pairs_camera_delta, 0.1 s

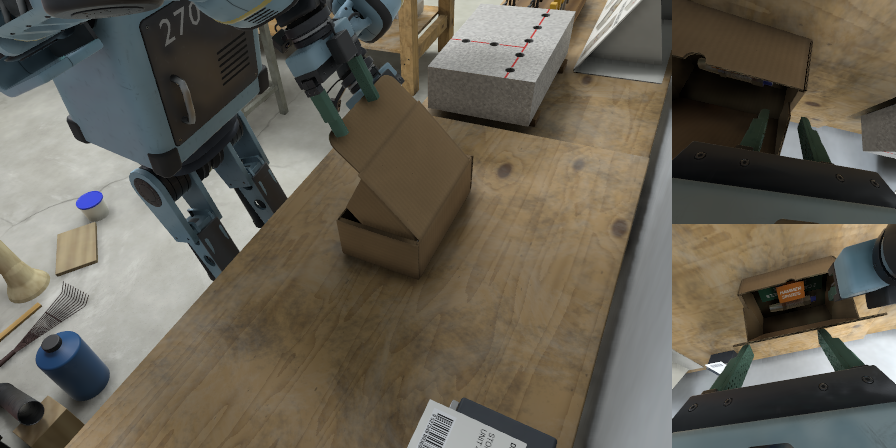R 30 -174 766, 48 75 45, 50 -66 56, 90. L 138 -169 918, 69 70 17, 50 -64 58, 41. Base. Camera 658, -14 -70 -70

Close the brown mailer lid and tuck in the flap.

R: position x=+0 y=+0 z=+1 rotation rx=+0.1 ry=-0.1 rz=+0.0 | L: position x=-18 y=-35 z=-3 rotation rx=-0.7 ry=-1.7 rz=+1.8 grip=+9 | base forward=+0 left=+0 turn_left=+0.0
